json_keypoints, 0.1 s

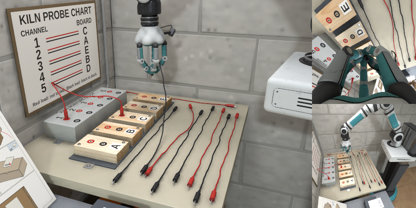R 588 21 188, -4 0 -100, -30 95 1, 5, tips 0 -10 144, 11 -7 146, 4 12 145, -6 7 144, -10 -4 142. Base. Camera 34 858 468, 50 -78 -38, -84 -54 0
{"arm": {"points": [592.5, 20.8, 308.2, 591.8, 9.0, 188.1, 584.1, 33.1, 188.5], "thumb": [0.0, -10.2, 144.4], "index": [11.4, -6.9, 145.8], "middle": [3.6, 12.0, 144.9], "ring": [-6.1, 7.1, 143.9], "little": [-9.7, -3.8, 141.7]}, "base": [0.0, 0.0, 0.000]}

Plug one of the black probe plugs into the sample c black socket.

{"arm": {"points": [617.9, 70.6, 303.0, 607.7, 63.8, 183.3, 606.0, 83.7, 183.9], "thumb": [0.0, 1.2, 137.5], "index": [-8.0, 2.6, 132.0], "middle": [-4.8, -6.8, 132.0], "ring": [4.7, -6.3, 132.2], "little": [1.4, 0.6, 134.1]}, "base": [-0.1, 0.2, 0.000]}
